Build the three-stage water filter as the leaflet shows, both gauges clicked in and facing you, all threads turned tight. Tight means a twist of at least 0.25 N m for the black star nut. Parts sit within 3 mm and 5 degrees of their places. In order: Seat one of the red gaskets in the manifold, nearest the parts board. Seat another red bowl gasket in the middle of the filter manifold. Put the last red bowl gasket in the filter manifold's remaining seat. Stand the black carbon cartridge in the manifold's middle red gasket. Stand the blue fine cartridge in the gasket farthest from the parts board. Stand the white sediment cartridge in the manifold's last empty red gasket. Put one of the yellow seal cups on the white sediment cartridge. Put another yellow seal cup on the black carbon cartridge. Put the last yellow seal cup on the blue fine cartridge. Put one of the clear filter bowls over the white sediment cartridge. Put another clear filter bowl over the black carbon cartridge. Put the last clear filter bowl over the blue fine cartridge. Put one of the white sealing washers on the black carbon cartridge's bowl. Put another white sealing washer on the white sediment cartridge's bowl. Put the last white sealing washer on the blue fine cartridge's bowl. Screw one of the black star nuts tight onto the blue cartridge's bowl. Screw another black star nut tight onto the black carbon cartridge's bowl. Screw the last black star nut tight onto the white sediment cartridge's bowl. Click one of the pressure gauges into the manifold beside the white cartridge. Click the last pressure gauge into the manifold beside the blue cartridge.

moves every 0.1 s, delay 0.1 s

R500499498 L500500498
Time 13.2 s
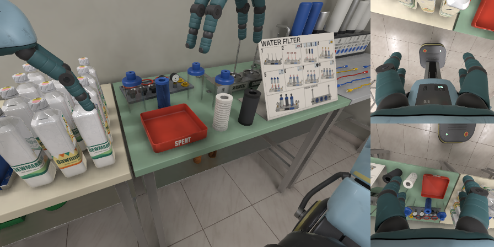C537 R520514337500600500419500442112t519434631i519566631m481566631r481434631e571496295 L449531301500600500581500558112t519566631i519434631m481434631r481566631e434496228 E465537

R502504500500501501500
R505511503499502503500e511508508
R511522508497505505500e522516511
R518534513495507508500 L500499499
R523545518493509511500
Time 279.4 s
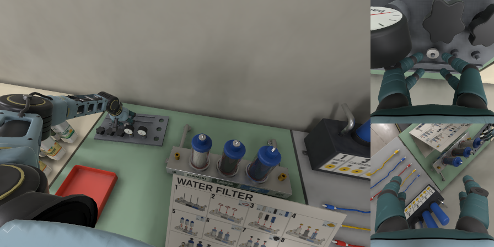C550 R635562262462588530440452564112t519434631i519566631m481566631r481434631e618534181 L424666396501593537400500503033t518525631i519476631m481476631r481524631e412571314 E525550

hold
Lt500495500i500505500m500504500r500495500
hold
Li500505500m500504500r500495500
Lt501494500i500505500m500504500r500495500
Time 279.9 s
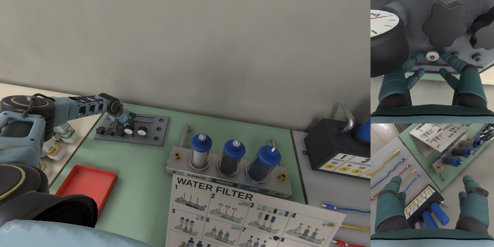C550 R635562262462588530440452564112t519434631i519566631m481566631r481434631e618534182 L424667396501593537400500503029t518523631i519478631m481478631r481521631e413571314 E525550

Li500505500m500504500r500495500
Lt500495500i500505500m500504500
Lt500496499i500505499m500504499r500496499
L500501499500500500500t500492497i500510496m500509497r500491496
Lt500488495i500516493m500514494r500486494
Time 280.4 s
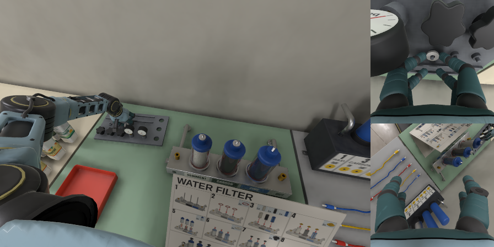C550 R635562262462588530440452564112t519434631i519566631m481566631r481434631e618534182 L424667396501593537400500503021t518519632i519482632m481483631r481515631e413571314 E525550

hold
Lt500489496i500517493m500509496r500491496
Li500516494m500505498r500495498
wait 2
L499494499
L499486499e494489500
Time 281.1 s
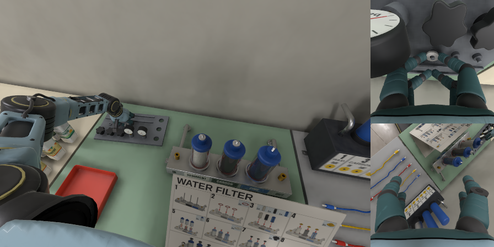C550 R635562262462588530440452564112t519434631i519566631m481566631r481434631e618534182 L424667396501593537400500503017t518517630i519483631m481493627r481506627e413571314 E525550

L500474500t500491497i500514495m500503499r500497499
L500463499t500495499i500509497m500498501r500502501
L500449499t500496499i500508498m500496502r500503502
L500438499t500494499i500510497m500498501r500501501
L500431499t500493498i500511497m500501500r500499500
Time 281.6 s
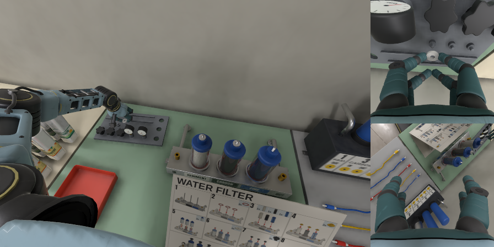C550 R635562262462588530440452564112t519434631i519566631m481566631r481434631e618534181 L424659396501593537400500503018t518517631i519483631m481492628r481507628e408565312 E525550

L500428499t500491497i500513495m500504498r500496498
L502426498i500514495m500505498r500495498
L506427496t501490496i500516493m500506497r500494497
L515429492500501500500t501489496i500517493
L524434488
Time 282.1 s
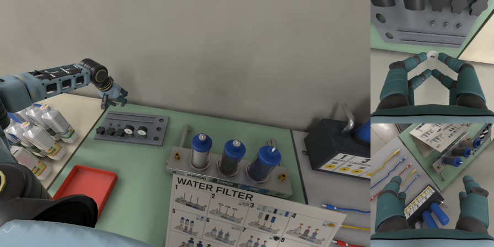C550 R635562262462588530440452564112t519434631i519566631m481566631r481434631e618534182 L425628396501593537400500502017t518517631i519483631m481492627r481506627e399556306 E525550

L537443482500502500500
L547454477499502500500m500505498
L556467473499502500500e505493507
L562478471499502500500e508494510
L565489469499503500500e512496514
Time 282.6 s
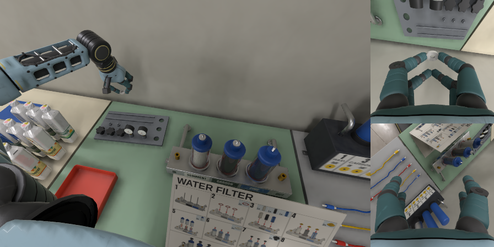C550 R635562262462588530440452564112t519434631i519566631m481566631r481434631e618534182 L438607390501593538400500504017t519517631i519484631m481493627r481505627e398552304 E525550

L566495468e516498518
L566498467500503499500e520499521
L566499467e524499523
L566500467500503499500e528499524
L566500468t499492497i500514494m500503499r500497499e533499525
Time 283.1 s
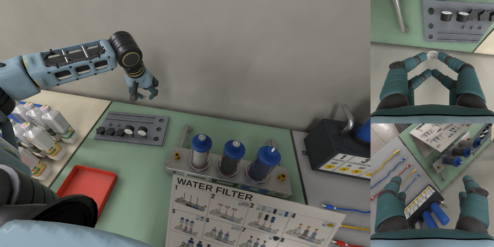C550 R635562262462588530440452564112t519434631i519566631m481566631r481434631e618534182 L467604377503593537400500508017t519517631i519484631m481493627r481505627e404551310 E525550

L566500468499503500500t499493498i500513495m500501500r500499500e539498526
L566500468499503500500t500494498i500511496m500500501r500501500e542498526
L565499468t500496499i500508497m500497501r500503501
L565499468500502499500t500495499
L565499467500503499500
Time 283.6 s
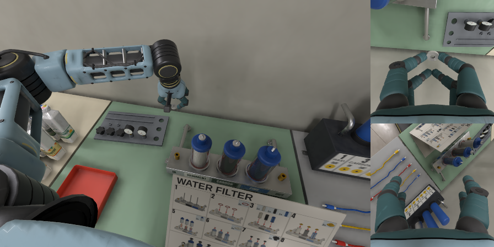C550 R635562262462588530440452564112t519434631i519566631m481566631r481434631e618534182 L494604365503593537401499511018t518518631i519484631m481492628r481507628e419550321 E525550

L565499467
L565499467500503499500t500494498e560499513
L565500468t500493497i500510496m500502499r500498499e562499509
L565500468500503499500t500492497i500512496m500504498r500497498e563498504
L564500468500503499500t500491497i500513495m500505498r500495498e564500500
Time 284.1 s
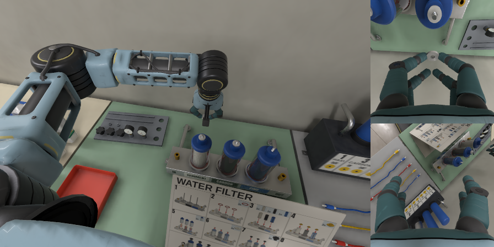C550 R635562262462588530440452564112t519434631i519566631m481566631r481434631e617534181 L521604353505593537401500514018t518518631i519484631m481490629r481508628e442550328 E525550

L564499468500503499500t500490497i500515494m500506498r500495498e564499494
L564499468500503499500t500489497i500517494m500506498r500494498
L564499467
L564499468500503499500
L561499470i500516494m500504498r500496498
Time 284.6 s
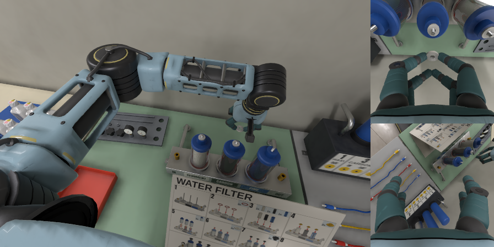C550 R635562262462588530440452564112t519434631i519566631m481566631r481434631e617533181 L548604340506593536402500517017t518517631i519484631m481493628r481505627e468550327 E525550

L555499473500502499500t500492497i500513495m500502499r500498499
L544499478500502499500t500494498i500511496m500499500r500501500
L532499483t500495498i500509496m500498500r500502500
L518499490
Lt500492497i500512495m500502499r500498499
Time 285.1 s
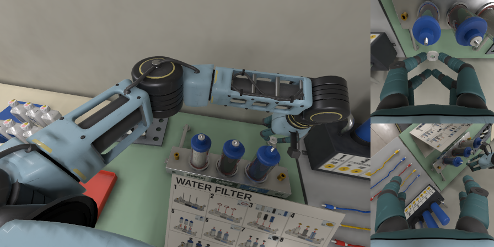C550 R634562262462588530440452564112t519434631i519566631m481566631r481434631e617533182 L570604330507593536402499520018t518518631i519484631m481492628r481507628e489551317 E525550

Lt500493498i500511496m500502500r500499500
Lt500495499i500507498m500498501r500502501
hold
hold
hold
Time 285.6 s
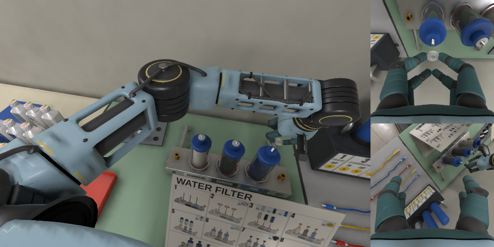C550 R634562262462588530440452564112t519434631i519566631m481566631r481434631e617533182 L572603329507593536402500520018t518518631i519484631m481491628r481507628e491551315 E525550

hold
L497499500
hold
hold
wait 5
L498505500
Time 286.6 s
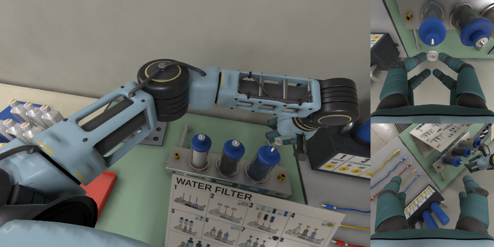C550 R634562262462588530440452564112t519434631i519566631m481566631r481434631e617533182 L572603329508593536402500520018t518518631i519483631m481490628r481509628e491551316 E525550

L499510500
L499516500
L499519500e502506498
L498518499
L498515499
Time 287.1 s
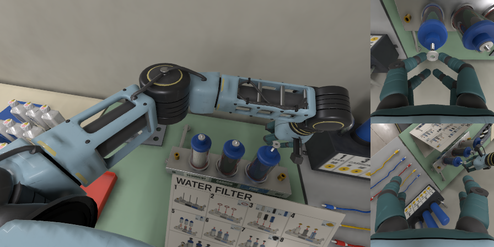C550 R634562262462588530440452564112t519434631i519566631m481566631r481434631e617533182 L572609330507593536402500520018t518518631i519483631m481490628r481509628e491553315 E525550

L498512499
L498511499
hold
hold
hold
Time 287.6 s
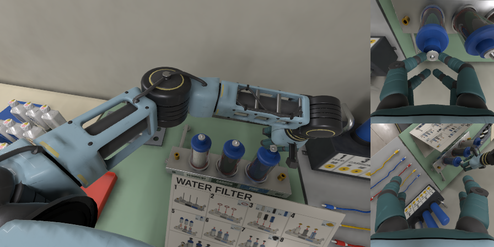C550 R634562262462588530440452564112t519434631i519566631m481566631r481434631e617533182 L572613330508593536402500520018t518518631i519483631m481490628r481509628e491555315 E525550

hold
Lt500496498i499506498
L498500500t500499499i500502499
Lt500501500i500499500m500499500r500501500
Lt500503500i500497500m500497500r500503500
Lt500505500i500495500m500494500r500506500
